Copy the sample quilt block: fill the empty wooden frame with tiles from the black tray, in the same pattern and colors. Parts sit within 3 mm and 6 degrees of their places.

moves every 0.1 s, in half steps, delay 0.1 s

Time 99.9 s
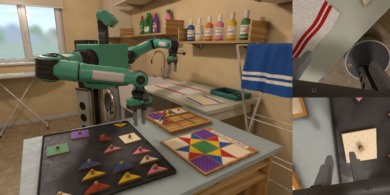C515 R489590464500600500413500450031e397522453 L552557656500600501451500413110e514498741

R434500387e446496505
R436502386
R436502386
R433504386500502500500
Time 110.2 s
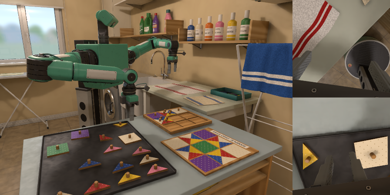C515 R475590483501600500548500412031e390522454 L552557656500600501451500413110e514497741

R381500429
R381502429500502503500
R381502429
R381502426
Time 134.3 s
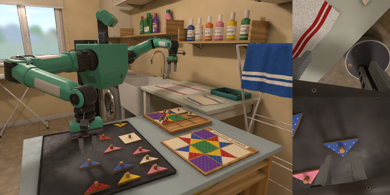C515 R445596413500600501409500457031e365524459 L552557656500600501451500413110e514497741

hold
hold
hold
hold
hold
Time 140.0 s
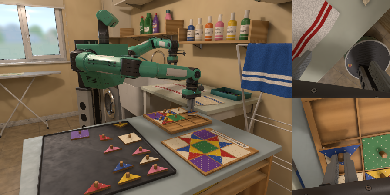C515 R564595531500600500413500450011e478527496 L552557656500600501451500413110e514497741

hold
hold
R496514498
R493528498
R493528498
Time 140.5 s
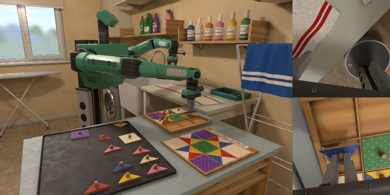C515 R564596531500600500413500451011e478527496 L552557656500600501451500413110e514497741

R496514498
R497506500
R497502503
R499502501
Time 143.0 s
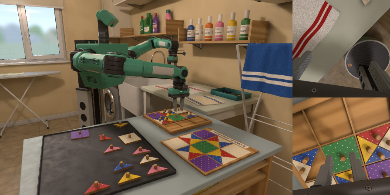C515 R541591518501600500405501468031e461522477 L552557656499600501451500413110e514497741

R374494430501530501500
R374496430500530503500
R372496432500530503500
R372498432501532501500e372492458
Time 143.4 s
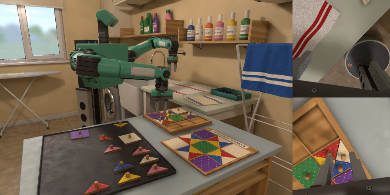C515 R515590503500600500401500490031e436521462 L552557656499600501451500413110e514497741

R372500429500532500500e366498467
R372500429500530500500e358504476
R374502430500530503500e362504486
R372506432500530503500
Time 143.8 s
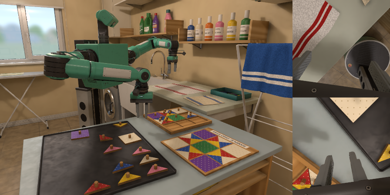C515 R490590488501600500401501512031e407520454 L552557656500600501451500413110e514497741

R375504432501530501500
R375508432501530501500
R383508435500530500500
R397512444499526501500
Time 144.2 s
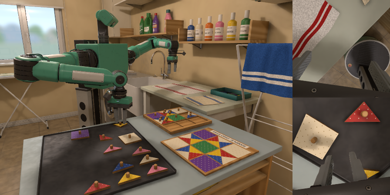C515 R464591474501600500406500533031e377522455 L552557656500600501451500413110e514497741

R418518455499520501500
R441522470500514503500
R463522482501508501500
R485520492500504500500
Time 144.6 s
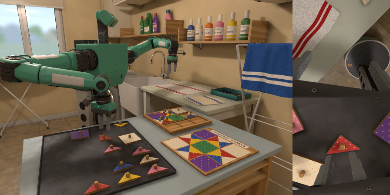C515 R449595465500600500411500546031e358524461 L552557656500600501451500413110e514496741

R496514498
hold
hold
hold
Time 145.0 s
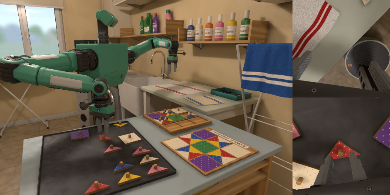C515 R448598464500600500412500547031e356524462 L552557656500600501451500413110e514496741

hold
hold
R501498504
hold
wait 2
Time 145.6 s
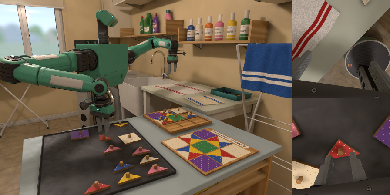C515 R448598465500600500412500547031e356524462 L552557656500600501451500413110e514496741

R500514500
R499528499
R500530500
R499522501500500500469
R499510501
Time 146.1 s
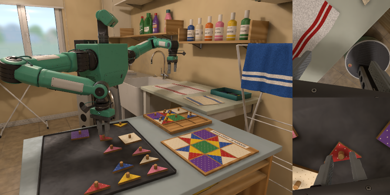C515 R448602465500600500412500547031e358525461 L552557656500600501451500413110e514496741

R497502500
hold
R499494501
R499472501
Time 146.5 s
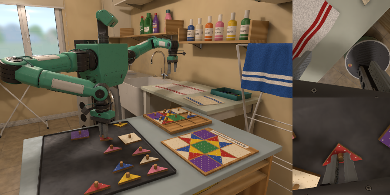C515 R448604465500600500412500547011e358525461 L552557656500600501451500413110e514496741

R501448501
R514442509500496500500
R527450521500492500500
R550460536500486500500
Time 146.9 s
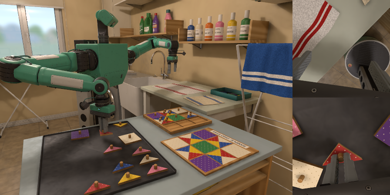C515 R449596465500600500411500546011e357524461 L551557656500600501451500413110e514496741

R567472548500482500500e578486473 Le500496497
R586482560500478500500
R598486568500474500500
R600492574500472500500
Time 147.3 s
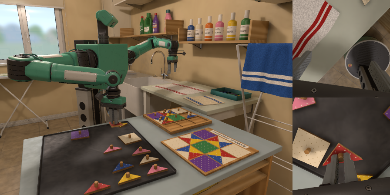C515 R463590474500600500406500535011e372522456 L552557656500600501451501413110e514496741

R603492574499472499500
R603494574500474497500
R602494573501474499500e634490506
R602496573501472499500e635488516
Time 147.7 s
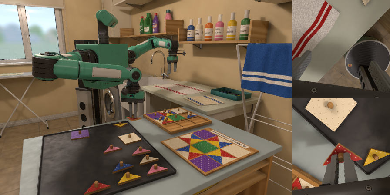C515 R484588490500600500401500515011e400521453 L552557656500600501451500413110e514496741

R602496573499472499500
R602498573499474499500
R602500573501474499500
R603500571501472499500
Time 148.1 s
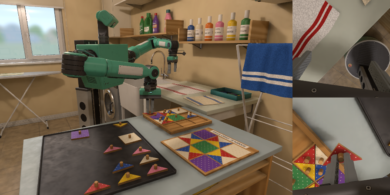C515 R506588505499600499400499496011e427519458 L552557656500600501451500413110e514497741

R602502570500472497500
R603502571500472497500e608502562
R602504573500472497500
R601504571499474499500
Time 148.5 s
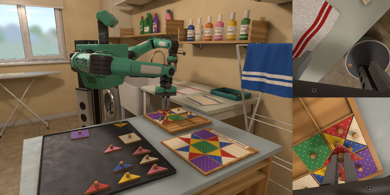C515 R528589521499600500403500476011e451520470 L552557656500600501451500413110e514497741

R601506568499474499500
R591508561500476497500
R576512553500480497500
R554516537500484497500
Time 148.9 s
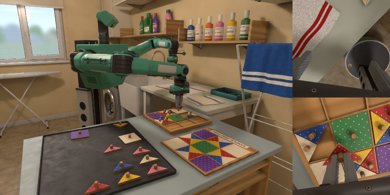C515 R549590536499600500409499458011e471522486 L552557656500600501451500413110e514497741

R537518523500490497500
R518516508499494499500
R504512499500498500500
R497506497
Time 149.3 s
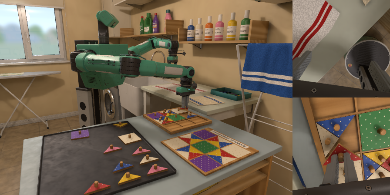C515 R558594542500600500413500450011e478525495 L552557656500600501451500413110e514497741

hold
R497498500
hold
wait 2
R496498498
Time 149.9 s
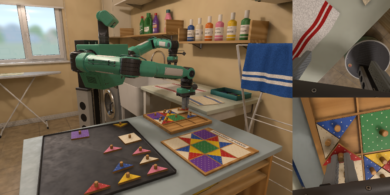C515 R558595542500600500413500450011e478526495 L552557656500600501451500413110e514497741

R495498497
hold
hold
hold
R494512500
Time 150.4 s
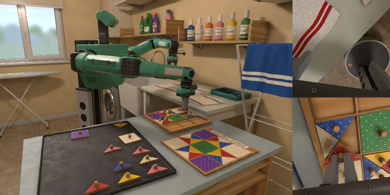C515 R558595541500600500413500450011e478526495 L552557656500600501451500413110e514497741

R493526501
R493528501
R497518500
hold
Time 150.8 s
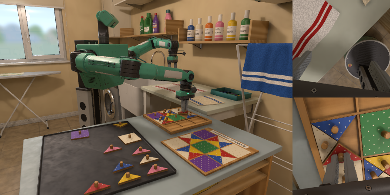C515 R557600542500600500413500450011e478528495 L552557656500600501451500413110e514497741

R499502499
R499500499
R499502499
R499504501
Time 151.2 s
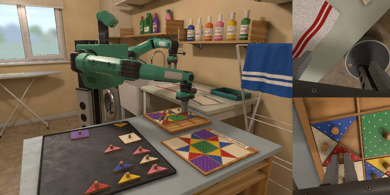C515 R557601541500600500413500450011e478529495 L552557656500600501451500413110e514497741

R497506503
hold
hold
hold
R496498498500500500510
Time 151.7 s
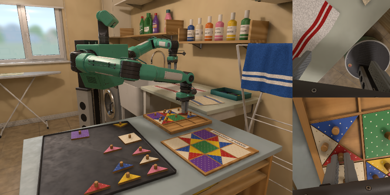C515 R558602542500600500413500450011e478530496 L552557656500600501451500413110e514497741

hold
hold
R497498500
R497488500
R497470500
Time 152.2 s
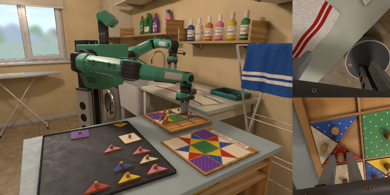C515 R557602542500600500413500450021e478530495 L552557656500600501451500413110e514497741

R495458491500498500510
R486460478500496500500
R474468456500494500500
R463474431500492500500
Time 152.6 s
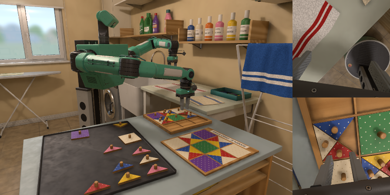C515 R556595540500600500414500449031e476526493 L552557656500600501451500413110e514497741

R453482411501488499500
R444488395500484500500
R439490386501484501500e423488432
R436492383501484501500
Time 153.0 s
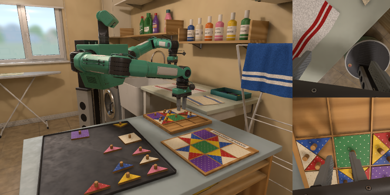C515 R548591522500600500419500442031e465524480 L552557656499600501451500413110e514497741

R436494383500484500500
R436496383500484500500
R439494383500484500500
R439494383500484500500
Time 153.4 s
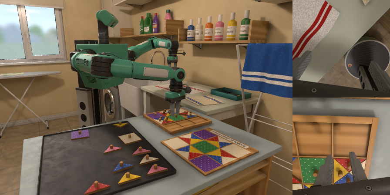C515 R535590498500600500426500433031e447522467 L552557656500600501451500413110e514497741

R437496384500484500500
R436498383499484501500
R436498383499484501500e436498476
R439498383500484500500e440496481 Le504498496
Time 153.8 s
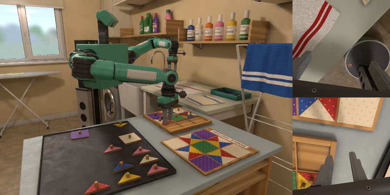C515 R523590473500600500435500424031e431522459 L552557656500600501451500413110e514497741

R439500383500484500500
R437502384500484500500
R437500384500484500500
R438502382500484500500
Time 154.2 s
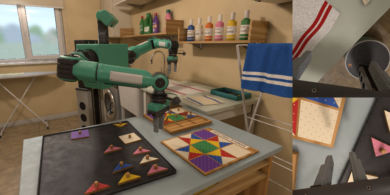C515 R510590449500600500444500417031e418522456 L552557656500600501451500413110e514497741

R439502383500484500500
R437502384499484501500
R439504386499484501500e490502498
R439504386500484500500e500502500
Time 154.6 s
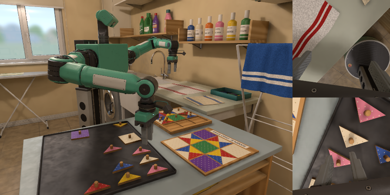C515 R498591424500600501454501411031e410524454 L552557656500600501451500413110e514497741

R444504392499484499500
R449510403497486500500
R459514424499488501500
R471518446499492501500
